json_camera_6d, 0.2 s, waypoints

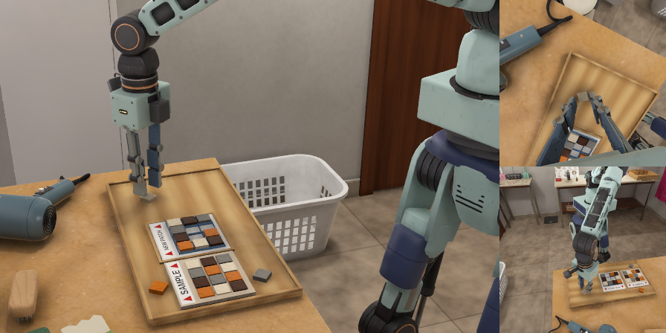R -190 25 1299, 0 90 44, 53 -38 76, 31. Base. Camera 653, 0 -90 -44
{"arm": {"position": [-0.190, 0.025, 1.299], "rotation": [-0.848, -0.234, 0.476, 0.530, -0.377, 0.759], "gripper": 0.031}, "base": [0.000, 0.000, 0.000]}

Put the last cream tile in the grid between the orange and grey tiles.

{"arm": {"position": [-0.189, 0.033, 1.303], "rotation": [-0.847, -0.235, 0.477, 0.531, -0.377, 0.759], "gripper": 0.031}, "base": [0.000, 0.000, 0.000]}
